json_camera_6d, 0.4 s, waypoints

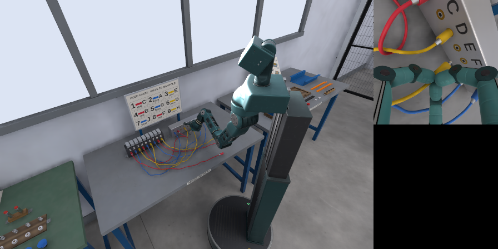R 42 41 1519, -27 31 91, 51 -76 40, 4, tips 0 -10 137, 7 4 133, -10 6 138. Base. Camera 1030, -8 -78 -62
{"arm": {"position": [0.042, 0.041, 1.519], "rotation": [-0.821, -0.569, -0.048, 0.505, -0.763, 0.404], "gripper": 0.004, "thumb": [0.000, -0.010, 0.137], "index": [0.007, 0.004, 0.133], "middle": [-0.010, 0.006, 0.138]}, "base": [0.000, 0.000, 0.000]}

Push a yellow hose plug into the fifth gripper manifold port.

{"arm": {"position": [0.029, 0.042, 1.543], "rotation": [-0.826, -0.560, -0.061, 0.490, -0.767, 0.414], "gripper": 0.000, "thumb": [0.000, -0.004, 0.134], "index": [0.006, 0.004, 0.133], "middle": [-0.002, 0.002, 0.133]}, "base": [0.000, 0.000, 0.000]}
